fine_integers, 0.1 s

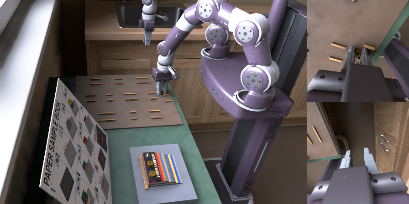R 344 -418 941, 0 1 -100, 0 -100 -1, 32. L 317 -124 822, 1 -1 -100, -98 -18 0, 18. Base. Camera 623 941 1555, -20 -79 -59, -98 19 8
34434,-41848,94121,-31345,24,50,3154,31721,-12423,82184,24072,-20136,145,1797,0,0,0

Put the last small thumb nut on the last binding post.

34450,-41829,94143,-31347,24,52,3154,31764,-12368,82897,24071,-20135,149,0,19,-2,0
